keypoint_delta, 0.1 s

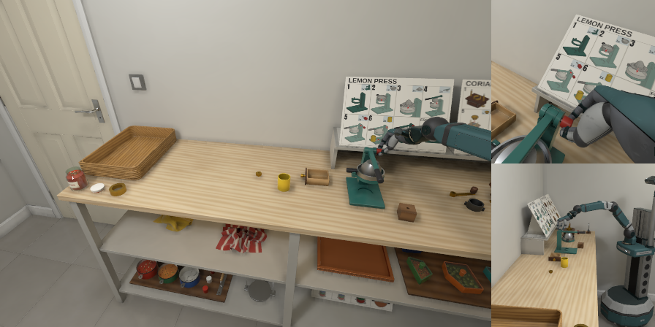R 523 549 949, -38 91 20, 17 -14 97, 6, tips 17 30 124, 16 59 126, 7 45 63. Base. Camera 725, -2 53 85, 100 3 0

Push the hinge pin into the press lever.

R496500502501499503499501491t503529488i505471486m500500500 B500500500
